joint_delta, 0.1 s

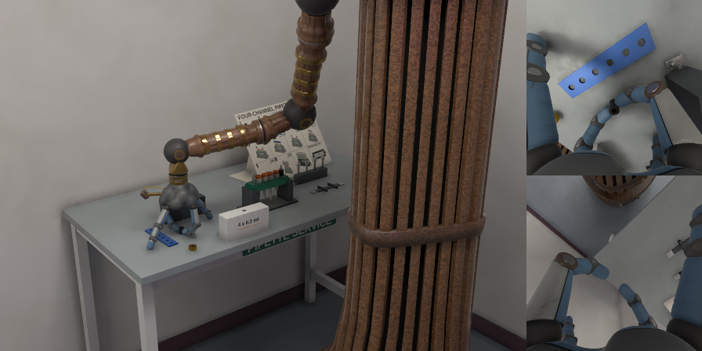R joints 59 -12 -57 120 -11 -113 -32, 471 -204 169, 0 -1 -100, 91 42 0, 32, tips 0 -25 163, 146 0 157, 0 26 163, -146 0 157. L joints -15 30 112 95 -27 -83 122, 265 631 3, 1 0 -100, 77 64 0, 11, tips 0 15 162, 138 0 164, 0 -16 162, -137 0 164. Torso joints 589. Base. Camera -1631 800 909, 91 -21 -35, -23 -97 -1

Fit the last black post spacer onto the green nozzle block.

R500500500500500500500501t500500500i499500500m500500500r499500500 L499503500510498492497489t500494496i492500505m500509494r508500505 B500500500
